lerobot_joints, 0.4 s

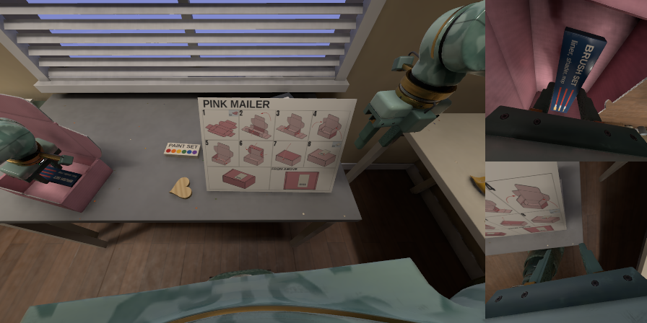R joints 111 75 -96 127 134 -114 89, 384 -330 251, 1 -1 -100, 0 -100 1, 49. L joints 48 64 -46 81 75 -95 -67, 502 571 71, 13 38 -91, -94 33 0, 44. Torso joints 300. Base. Head -6 56. Camera 152 -7 563, 55 -6 -83, -11 -99 0
{"right_j1.pos": 111.3, "right_j2.pos": 75.2, "right_j3.pos": -95.6, "right_j4.pos": 126.7, "right_j5.pos": 133.8, "right_j6.pos": -114.4, "right_j7.pos": 89.2, "right_grip.pos": 45, "left_j1.pos": 47.5, "left_j2.pos": 63.7, "left_j3.pos": -46.4, "left_j4.pos": 80.5, "left_j5.pos": 75.3, "left_j6.pos": -95.1, "left_j7.pos": -67.3, "left_grip.pos": 40, "t1.pos": 299.7, "forward.pos": 0.0, "left.pos": 0.0, "turn_left.pos": 0.0, "pan.pos": -6.1, "tilt.pos": 56.0}

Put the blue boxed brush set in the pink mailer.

{"right_j1.pos": 111.3, "right_j2.pos": 75.2, "right_j3.pos": -95.6, "right_j4.pos": 126.7, "right_j5.pos": 133.8, "right_j6.pos": -114.4, "right_j7.pos": 89.2, "right_grip.pos": 45, "left_j1.pos": 44.9, "left_j2.pos": 59.8, "left_j3.pos": -47.6, "left_j4.pos": 74.7, "left_j5.pos": 69.2, "left_j6.pos": -86.9, "left_j7.pos": -70.5, "left_grip.pos": 35, "t1.pos": 299.7, "forward.pos": 0.0, "left.pos": -0.1, "turn_left.pos": 0.0, "pan.pos": -6.1, "tilt.pos": 56.0}
